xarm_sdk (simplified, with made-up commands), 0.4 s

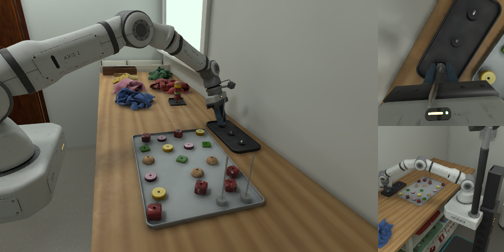R 775 209 33, 23 -30 -93, -81 -59 -1, 25. Base. Camera 334 -575 412, 31 85 -42, 94 -33 4
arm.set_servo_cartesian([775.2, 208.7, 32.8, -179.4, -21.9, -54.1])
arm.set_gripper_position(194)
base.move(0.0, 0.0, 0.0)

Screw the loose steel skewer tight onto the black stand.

arm.set_servo_cartesian([775.0, 209.7, 33.4, -179.4, -22.0, -59.8])
arm.set_gripper_position(1)
